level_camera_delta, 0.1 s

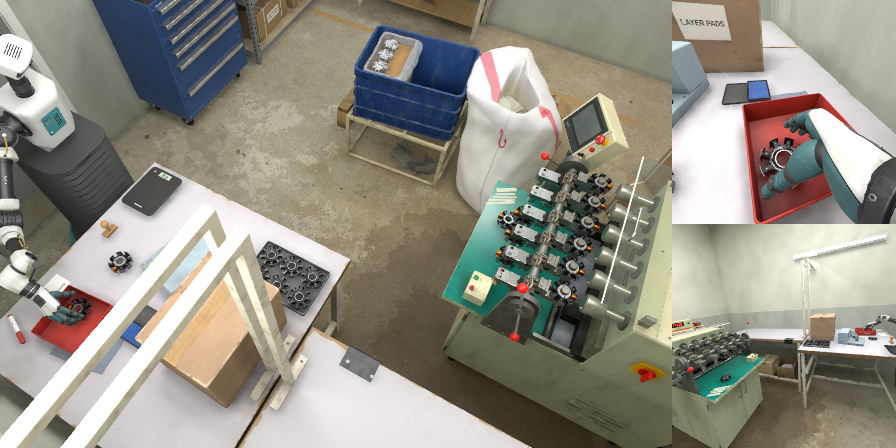R -954 1614 657, 48 84 25, 51 -4 -86, 96, tips 15 -9 124, 21 102 125, 4 102 125, -14 106 121, -28 100 105. Base. Camera 2469, 0 85 53, 100 0 0

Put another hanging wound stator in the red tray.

R501456501500500500500t500500501i500500500m500500500r501498500l500501499 B500500500
